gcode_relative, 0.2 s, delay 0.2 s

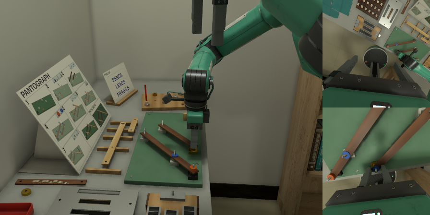R 422 -186 835, 0 -1 -100, -31 -95 1, 31. L 493 74 1237, 0 0 -100, 0 -100 0, 110. Base. Camera 723 698 1361, -20 -90 -40, -98 21 0

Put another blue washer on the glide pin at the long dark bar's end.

T1 G91 G1 X-1.8 Y-8.1 Z20.5
